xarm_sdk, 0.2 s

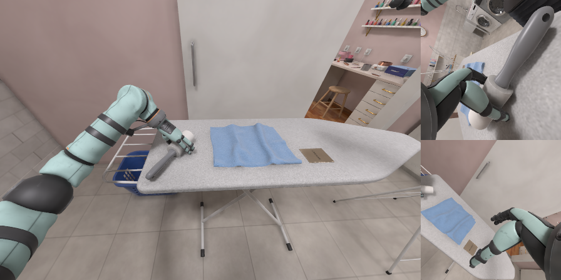R 451 -294 1279, 0 0 -100, 100 0 0, 81, tips 13 -10 103, 18 89 104, 3 90 105. L 613 76 900, 26 -14 -96, 49 87 0, 72, tips 13 3 105, 18 -82 107, 3 -83 106. Camera 235 -6 1247, 76 -6 -64, -6 -100 2
right.set_servo_cartesian([451.0, -294.3, 1278.6, -179.9, -0.1, 90.1])
right.set_gripper_position(850)
right.move_thumb(12.6, -10.3, 103.3)
right.move_index(17.8, 89.0, 104.3)
right.move_middle(3.4, 89.6, 105.3)
left.set_servo_cartesian([612.9, 76.5, 900.3, 179.9, 17.2, 150.7])
left.set_gripper_position(762)
left.move_thumb(12.7, 2.7, 104.5)
left.move_index(17.6, -81.6, 106.5)
left.move_middle(3.4, -82.8, 105.5)

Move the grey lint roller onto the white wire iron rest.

right.set_servo_cartesian([451.1, -294.2, 1278.6, -179.9, 0.0, 90.1])
left.set_servo_cartesian([613.0, 76.6, 900.4, 179.8, 17.2, 150.7])
left.set_gripper_position(559)
left.move_thumb(12.7, -9.3, 104.5)
left.move_index(17.6, -75.4, 105.3)
left.move_middle(3.4, -71.8, 105.5)
